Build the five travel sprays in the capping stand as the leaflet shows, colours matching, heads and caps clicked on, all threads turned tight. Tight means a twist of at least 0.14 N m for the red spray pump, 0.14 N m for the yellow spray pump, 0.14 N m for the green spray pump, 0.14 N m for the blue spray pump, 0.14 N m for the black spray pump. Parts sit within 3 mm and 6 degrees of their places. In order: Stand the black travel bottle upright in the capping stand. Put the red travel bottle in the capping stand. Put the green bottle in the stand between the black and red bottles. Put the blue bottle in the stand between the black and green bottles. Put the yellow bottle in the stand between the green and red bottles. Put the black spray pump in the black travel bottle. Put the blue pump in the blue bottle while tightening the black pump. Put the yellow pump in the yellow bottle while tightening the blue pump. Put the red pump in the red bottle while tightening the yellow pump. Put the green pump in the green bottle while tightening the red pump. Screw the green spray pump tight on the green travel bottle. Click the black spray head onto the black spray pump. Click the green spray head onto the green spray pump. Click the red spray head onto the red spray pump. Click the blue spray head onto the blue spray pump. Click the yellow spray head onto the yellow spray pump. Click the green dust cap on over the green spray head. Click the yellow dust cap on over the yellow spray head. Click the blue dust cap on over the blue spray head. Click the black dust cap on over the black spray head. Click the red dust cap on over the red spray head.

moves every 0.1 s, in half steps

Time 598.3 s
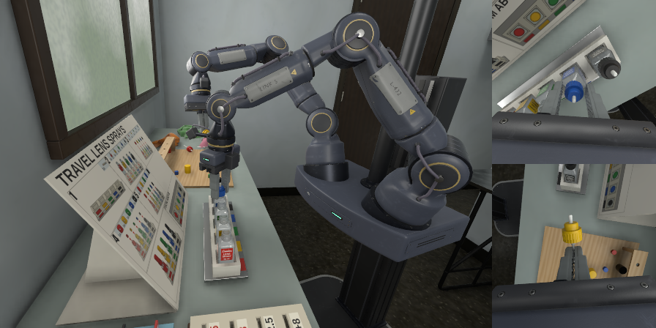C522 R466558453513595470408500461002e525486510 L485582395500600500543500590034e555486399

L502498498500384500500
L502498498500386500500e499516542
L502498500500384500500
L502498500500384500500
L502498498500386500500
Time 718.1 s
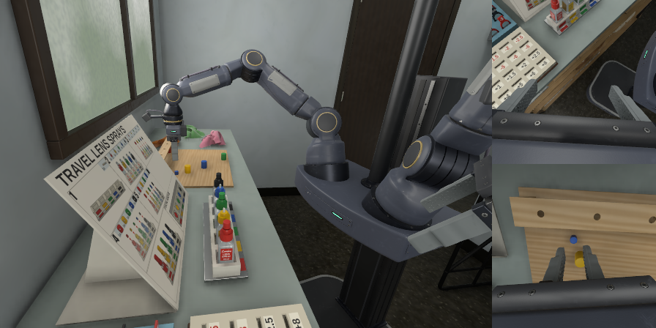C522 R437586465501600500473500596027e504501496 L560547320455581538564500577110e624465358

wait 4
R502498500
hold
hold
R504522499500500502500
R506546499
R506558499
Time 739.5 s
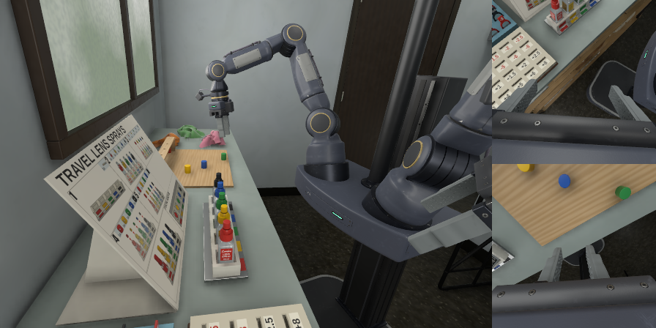C522 R481565484515599494530501595035e541476509 L560547320455581538564500577110e624465358

R485514637507464521500
R489532616505468520500
R491548586504474516500
R495562553502482512500
R497562527
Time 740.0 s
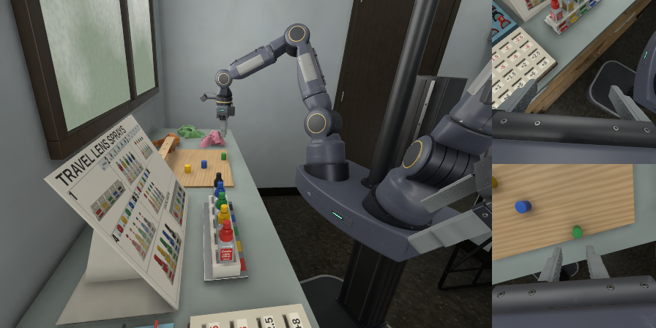C522 R478574510501600499505501600035e545476512 L560547320455581538564500577110e624465358

R499554510501496504500
R500542502
R502524498
hold
hold
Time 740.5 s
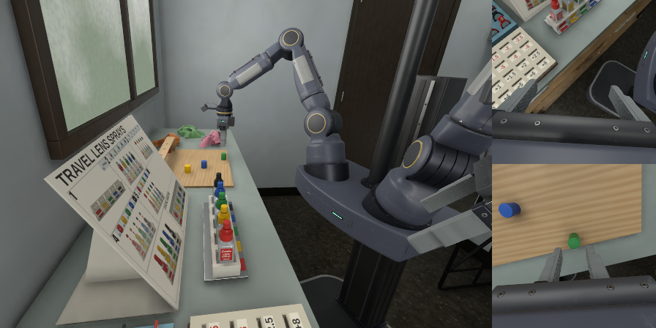C522 R478584511500600500503500600035e541479515 L560547320455581538564500577110e624465358

hold
hold
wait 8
R506522497500502500500e492512513
R508546497
R506560499
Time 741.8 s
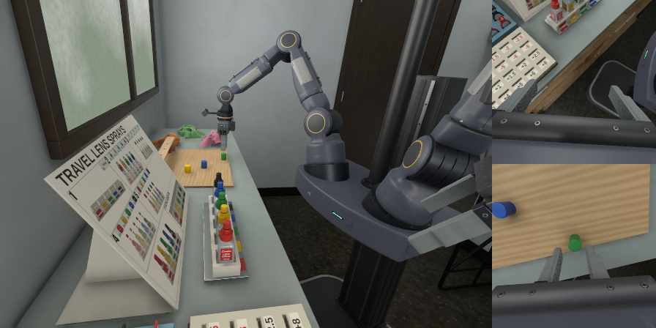C522 R479590511500600500504500600035e540481517 L560547320455581538564500577110e624465358

R502554502502500500500
R502544500
R502532500500500500500
R502514500
R502504502
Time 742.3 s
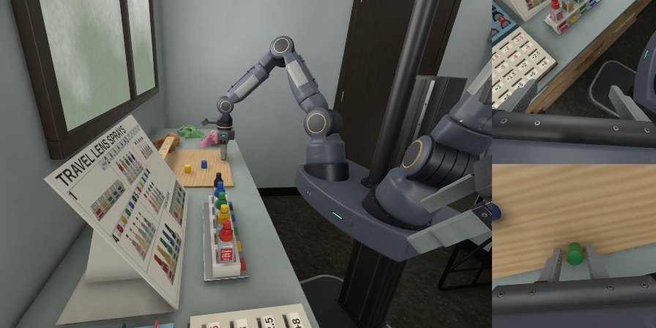C522 R479599511500600500504500600035e534486519 L560547320455581538564500577110e624465358

hold
R502498500500500500478
R502498500
hold
hold
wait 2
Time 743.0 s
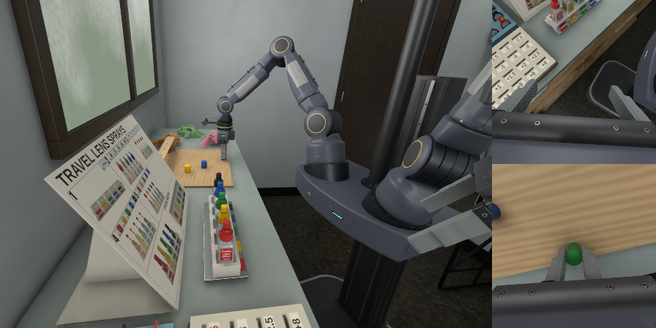C522 R479599511500600500504500600023e534486519 L560547320455581538564500577110e624465358

hold
hold
R502468500
R501436496
R503418475
R505420447500502500500
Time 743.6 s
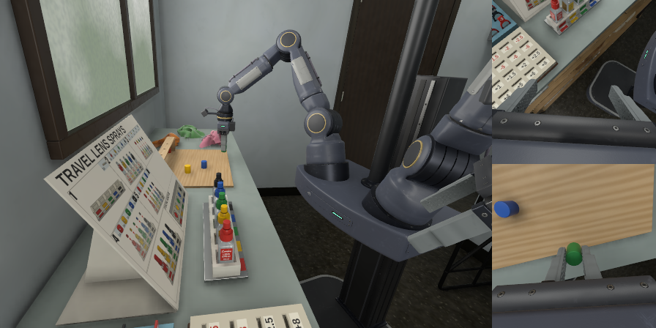C522 R479587508500600500504500600023e539481516 L560547320455581538564500577110e624465358

R508436406
R510456376500502500500
R511472364500502500500e489494479
R510472358500502500500
R510472360498504500500
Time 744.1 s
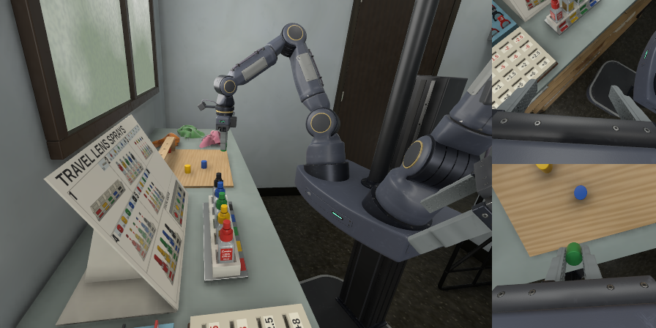C522 R481576475500600501506499600023e540476508 L560547320455581538564500577110e624465358

R510472360
R512472357498504498500
R510470358
R510470358500502500500e437520452
R510472358500502502500e436524444
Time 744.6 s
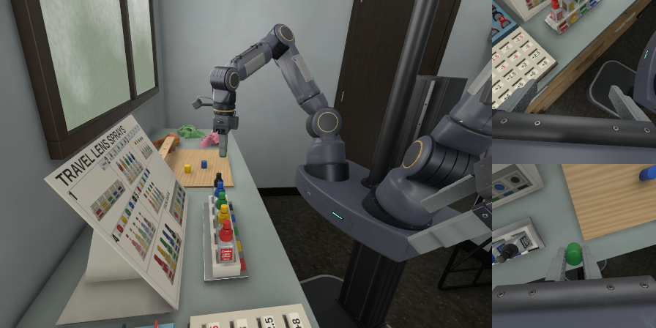C522 R484569438500600501509499600023e527479498 L560547320455581538564500577110e624465358

R512472357498504500500
R512470359498504500500
R512470357
R510472360498502500500
R509474364498502500500e463532396
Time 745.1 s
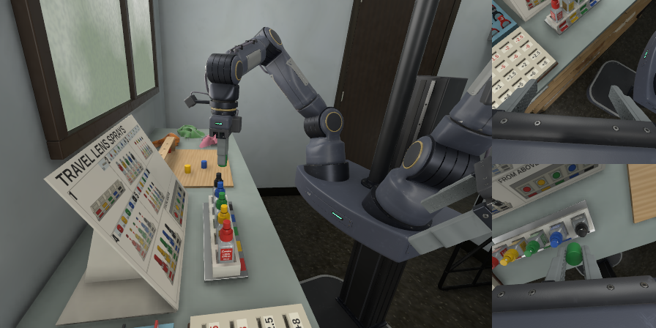C522 R486562401501600500512499599023e514485476 L560547320455581538564500577110e624466358

R508480374498504500500e473534399
R509500398e481532412
R507522429e487530433
R503536463e489524463
R502540486e490518481
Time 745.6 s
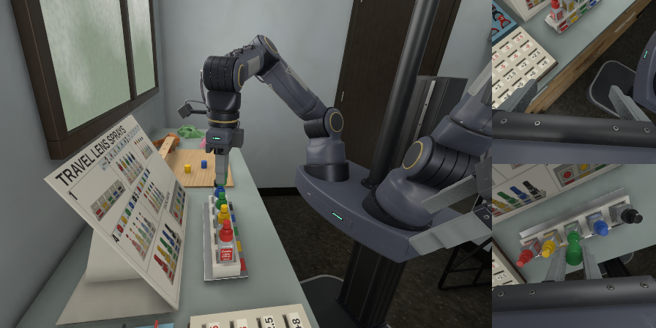C522 R488566381500600500513500599023e509493456 L561547320455581538564500577110e624466358

R502524498e493508495
R500508502e496504499
hold
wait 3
R501498504
R501498506
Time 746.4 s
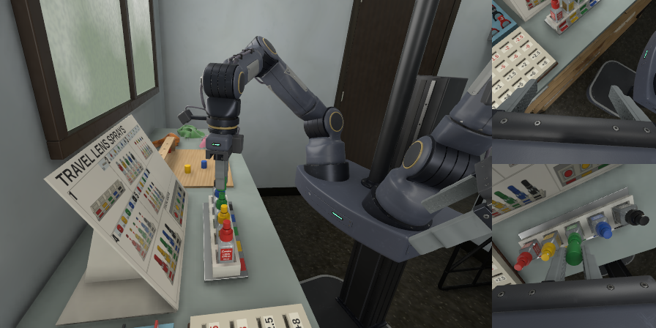C522 R488568381500600500513500599023e508494455 L561547320455581538564500577110e624465358

hold
hold
hold
R504512501
R504524501500500502500
R504528501
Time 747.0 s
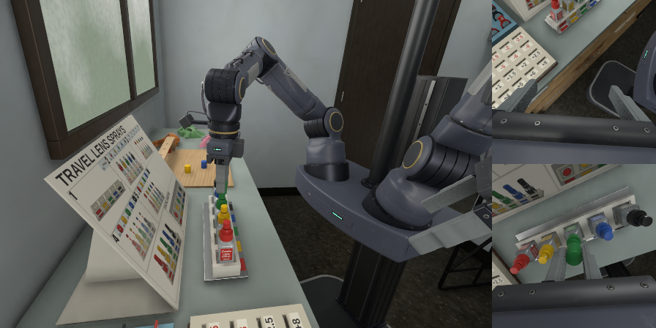C522 R488571381500600500513500599023e508494455 L560547320455581538564500577110e624465358

R502526500
R502526502
R500524502
R501524504
R500522502
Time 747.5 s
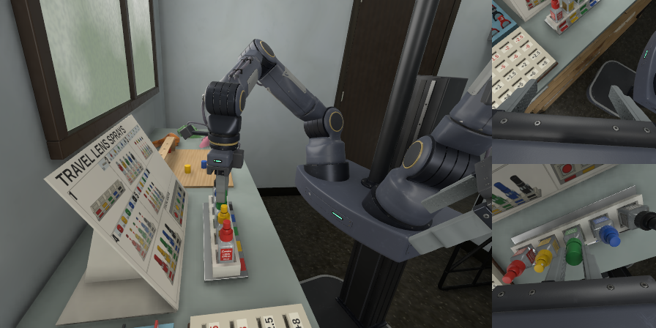C522 R488577381499600500513500599023e507496454 L561547320455581538564500577110e624465358

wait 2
R501518504
hold
R501516504
R500510502
R500502502
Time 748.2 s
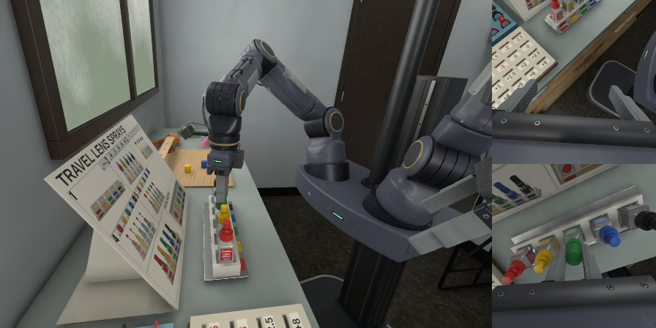C522 R488577381500600500513500599023e506496454 L561547320455581538564500577110e624465358

R502496502
R502490502
R502488502
hold
R500496502
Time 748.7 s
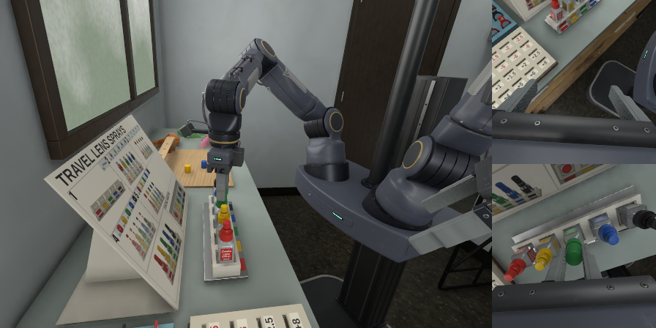C522 R488575381500600500513500599023e507495454 L561547320455581538564500577110e624465358

hold
hold
R500504502
R500506502500500500513
R500506502
hold
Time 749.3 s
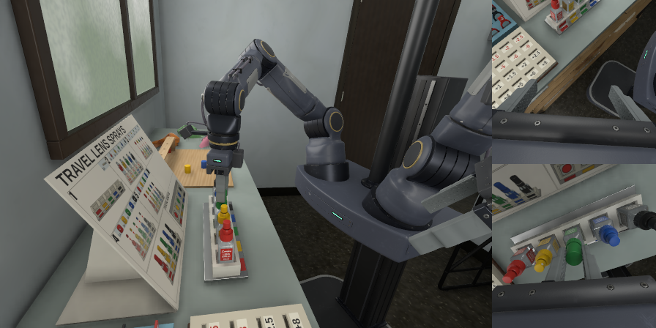C522 R488576381500600501513499599023e507496454 L560547320455581538564500577110e624465358

hold
hold
hold
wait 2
R499470506e501494508
R494444517e507484521
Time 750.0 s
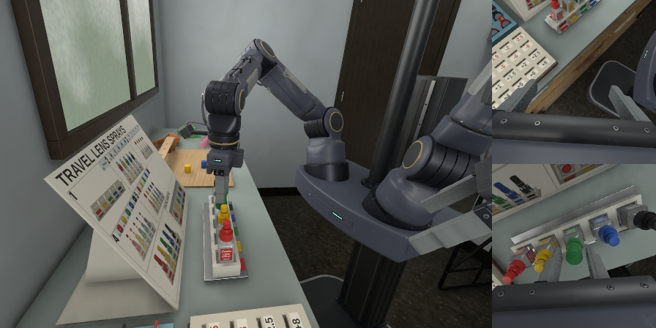C522 R488575381500600500513500599036e507496454 L560547320455581538564500577110e624465358

R477442555500496500500e508476549
R460462596500494500500e506476578
R447480624500492500500e506480596
R446494628500490500500e508484594
R444498632500490500500e511488589
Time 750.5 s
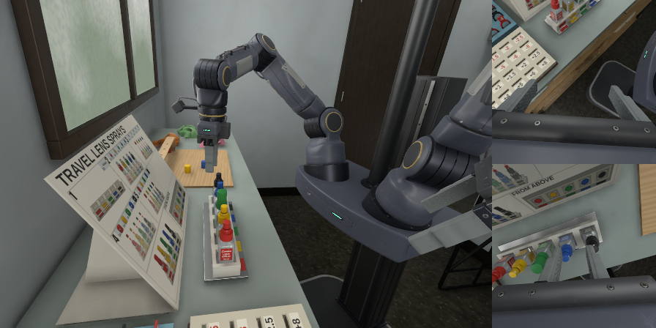C522 R477566404500600500507500600036e509490474 L560547320455581538564500577110e624466358

R442498632502490500500e515492585
R442498632502490500500
R442498632500490500500
R444498630500492500500
R444500628500492500500
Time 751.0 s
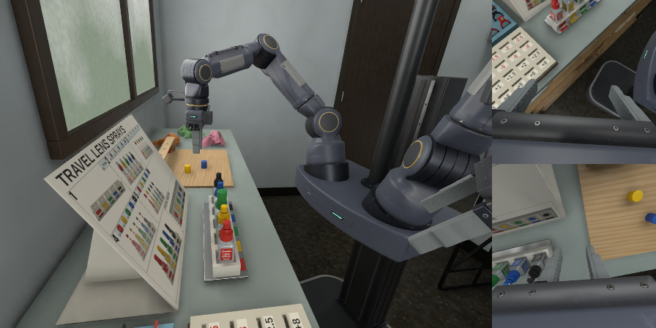C522 R462566438500600500499500600036e514488494 L560547320455581538564500577110e624465358

R442502630502490500500e509514553
R445506626502490500500e504520548
R453524609500492500500e497524539
R463542587500494500500e492526529
R479554553502496502500e486526520
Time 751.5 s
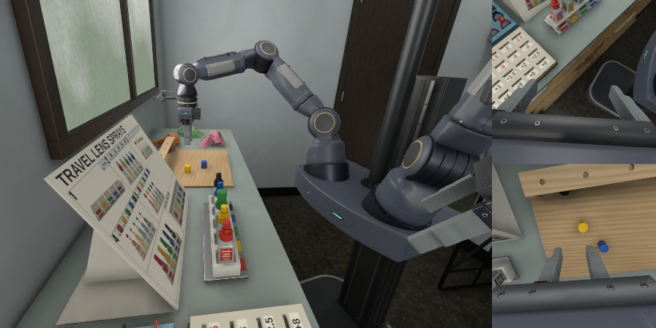C522 R449571467500600500491500600036e515493505 L560547320455581538564500577110e624465358

R489558528502498502500
R497554508
R500544502
R502526500
hold
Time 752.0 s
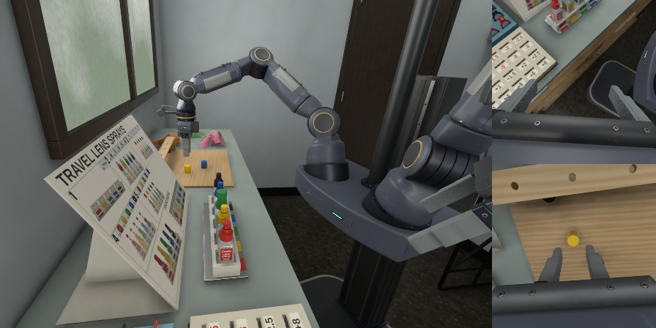C522 R447583471500600501490499599036e511498507 L560547320455581538564500577110e624465358

hold
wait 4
R502498498
hold
hold
hold
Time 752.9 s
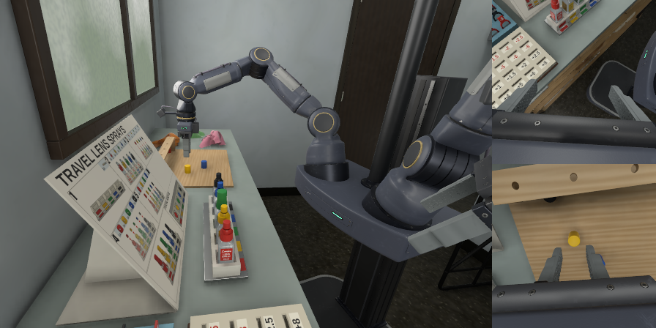C522 R447583471500600501490499599036e511498507 L560547320455581538564500577110e624465358

R502524502498498500500
R502548502
R504564501
R502558500
R502548500
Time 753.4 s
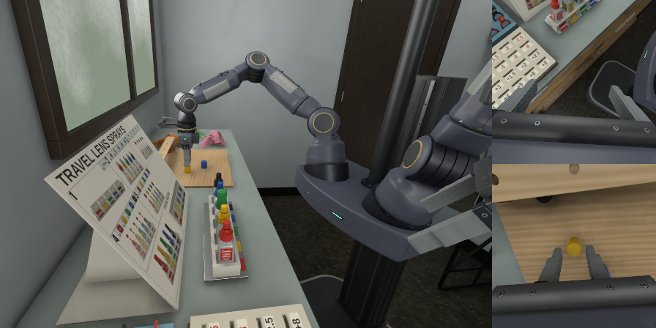C522 R447594471500600500489500599036e508502507 L560547320455581538564500577110e624465358

R502532502
R502514500
hold
hold
R502498500500500500478
hold
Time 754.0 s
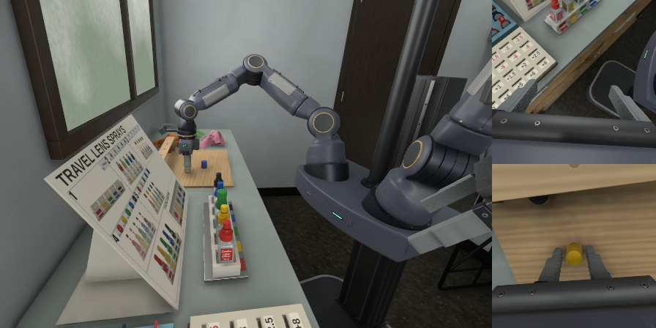C522 R447599471500600500489500599036e507504507 L560547320455581538564500577110e624465358

hold
hold
R502498502
hold
hold
hold
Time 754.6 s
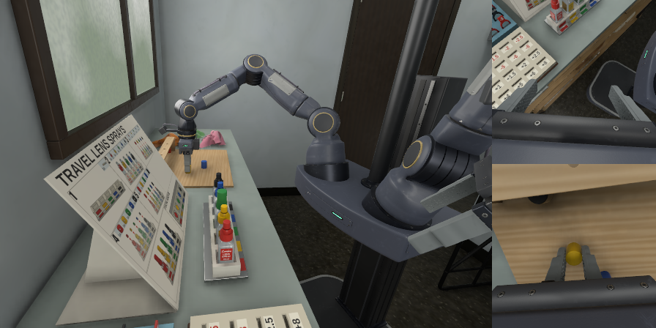C522 R447599471500600500489500599023e507504507 L560547320455581538564500577110e624465358

R502468500
R504438498e516478502
R509416479
R521418457500498500500
R536434419
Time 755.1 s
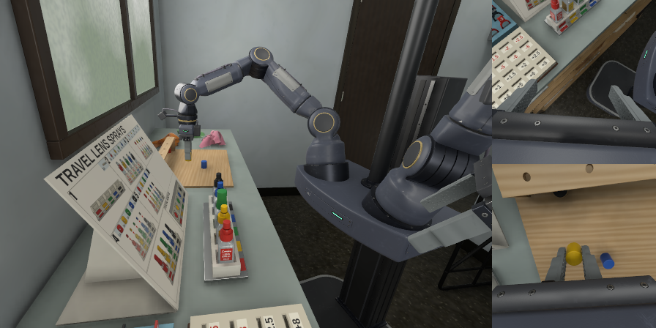C522 R450583464499600500488500599023e511497506 L560547320455581538564500577110e624466358

R548454389500496500500
R553466374500496500500e492484453
R556466370500496498500e487490449
R556466370500496498500e487492443
R556466372500496500500e486492435
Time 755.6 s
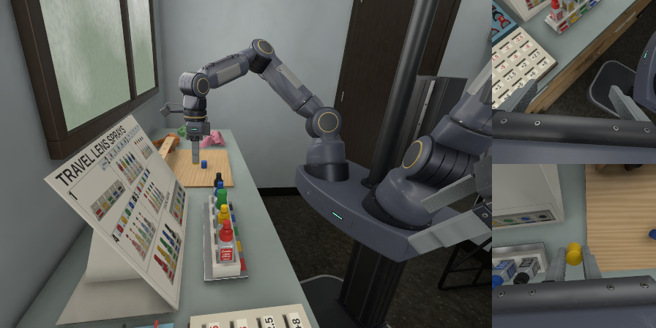C522 R463574432500600500485500599023e510492493 L560547320455581538564500577110e624465358

R556466372498496500500
R555468374498496500500
R554468372498496500500
R556466372500496500500e489508413
R555466374500496500500e492514408
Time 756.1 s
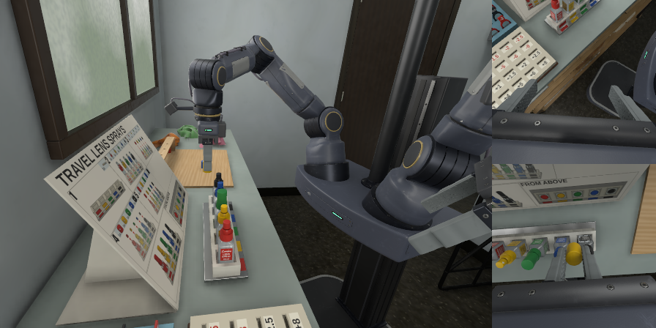C522 R478565399500600500482500598023e507492472 L560547320455581538564500577110e624465358

R555468376500496500500e498516404
R553470380498496500500
R548476389498496500500
R537498413
R526522438500498500500
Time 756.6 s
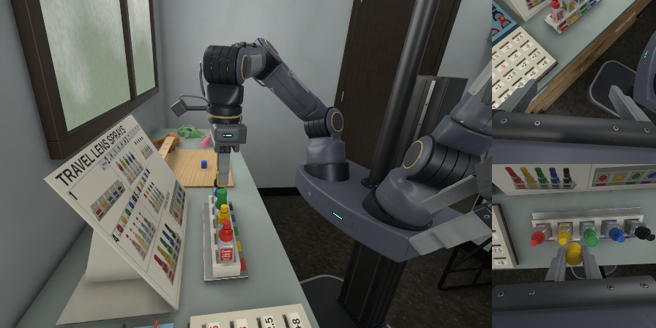C522 R489561371500600500479500598023e509496448 L561547320455581538564500577110e624465358

R516536466
R508538485
R504524498498500500500
hold
hold
hold
